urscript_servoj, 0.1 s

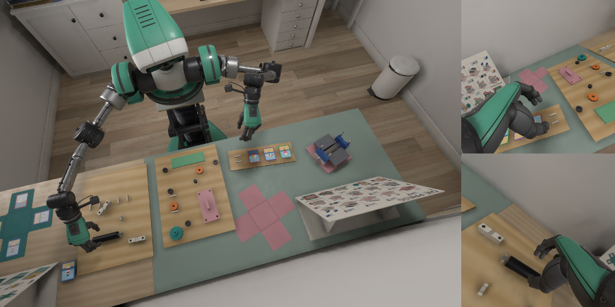R joints 89 43 -47 50 60 -69 -1, 725 -422 91, 3 0 -100, 100 -1 3, 43, tips 15 18 124, 24 76 126, 7 75 125, -10 40 66, -22 39 59. L joints 68 73 -20 121 87 -88 47, 475 254 212, 0 -32 -95, -100 0 0, 43, tips 15 -17 125, 24 -76 125, 6 -76 126, -10 -40 66, -21 -39 59. Torso joints 175. Base. Camera 946 118 1021, -43 7 -90, 25 97 -4
servoj([1.5608, 0.7452, -0.8290, 0.8736, 1.0491, -1.2129, -0.0146]) # right
rq_move(142) # right
set_thumb([0.015, 0.018, 0.124]) # right
set_index([0.024, 0.076, 0.126]) # right
set_middle([0.007, 0.075, 0.125]) # right
set_ring([-0.010, 0.040, 0.066]) # right
set_little([-0.022, 0.039, 0.059]) # right
servoj([1.1849, 1.2672, -0.3550, 2.1055, 1.5124, -1.5327, 0.8243]) # left
rq_move(140) # left
set_thumb([0.015, -0.017, 0.125]) # left
set_index([0.024, -0.076, 0.125]) # left
set_middle([0.006, -0.076, 0.126]) # left
set_ring([-0.010, -0.040, 0.066]) # left
set_little([-0.021, -0.039, 0.059]) # left
set_torso([0.175])
set_base([0.000, 0.000, 0.0000])

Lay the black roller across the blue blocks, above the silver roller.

servoj([1.5385, 0.7519, -0.8257, 0.8879, 1.0496, -1.1996, -0.0078]) # right
set_index([0.024, 0.075, 0.126]) # right
set_ring([-0.010, 0.040, 0.065]) # right
set_little([-0.021, 0.039, 0.059]) # right
set_index([0.024, -0.076, 0.126]) # left
set_ring([-0.010, -0.040, 0.067]) # left
set_base([0.000, 0.000, -0.0003])
